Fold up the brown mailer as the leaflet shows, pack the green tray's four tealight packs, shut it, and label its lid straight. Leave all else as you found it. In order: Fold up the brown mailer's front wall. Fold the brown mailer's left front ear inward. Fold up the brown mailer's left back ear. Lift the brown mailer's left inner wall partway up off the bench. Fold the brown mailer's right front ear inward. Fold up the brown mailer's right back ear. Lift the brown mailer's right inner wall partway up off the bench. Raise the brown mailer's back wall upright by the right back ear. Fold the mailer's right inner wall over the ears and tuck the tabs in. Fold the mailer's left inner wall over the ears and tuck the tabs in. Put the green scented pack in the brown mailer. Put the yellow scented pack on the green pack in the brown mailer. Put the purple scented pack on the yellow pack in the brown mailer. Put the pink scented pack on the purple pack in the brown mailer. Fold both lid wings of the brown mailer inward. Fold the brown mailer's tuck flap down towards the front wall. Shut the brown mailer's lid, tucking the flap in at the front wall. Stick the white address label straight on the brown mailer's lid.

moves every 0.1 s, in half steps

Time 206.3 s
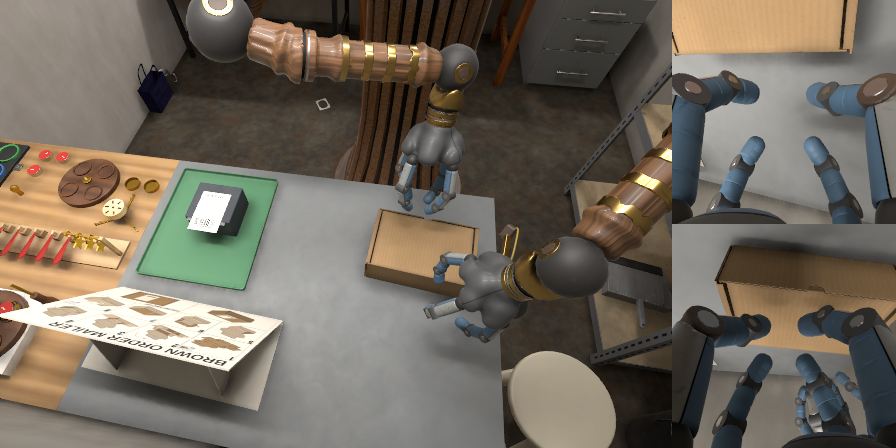C560 R538680362486591460562476425041t500470679i531500679m500530679r470500679e449594394 L553686306469594515588522543065t500541679i544500679m500457679r456500679e636572364

R392478485532486504500t500513494i481500491m500480491r520500491e403450542 L537474516487528490500t500488500i488500500m500512500r511500500
R385484483532486504500t500504500i496500500m500496500r503500500e413454545 L536484518488530489500t500488500i488500500m500512500r511500500
R387486484531488506500t500509497i487500495m500487495r513500495e425458543 L534486517491530488500t500488500i488500500m500513500r512500500
R391488486529488505500t500516492i477500487m500478487r522500487e441468540 L535488520491530488500t500488500i488500500m500513500r512500500
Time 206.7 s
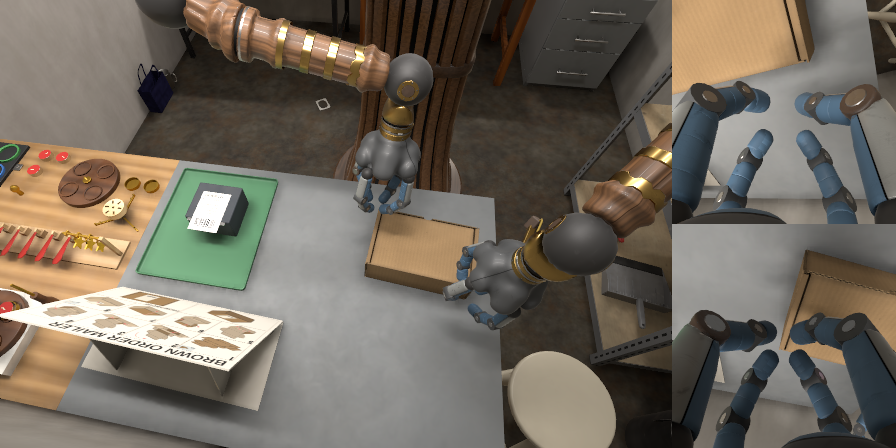C560 R513677359486597481570496429021t500478676i519500675m500519675r481500675e430583403 L561683309480597512596517520036t500527679i531500679m500471679r469500679e640564365

R392490487529488505500t500498501i502500501m500502501r498500501e446472538 L535490520491530488500t500487500i488500500m500513500r512500500
R391494486531488506500t500503499i495500498m500495498r505500498e459480532 L535490520488530489500t500494500i487500500m500508500r512500500
R392498485531486506500t500489506i515501508m500515508r485501508e474486522 L532490520488530489500t500495500i494500500m500507500r506500500
R393502486531486506500e482488515 L533488519490530490500i494500499m500505499r506500499
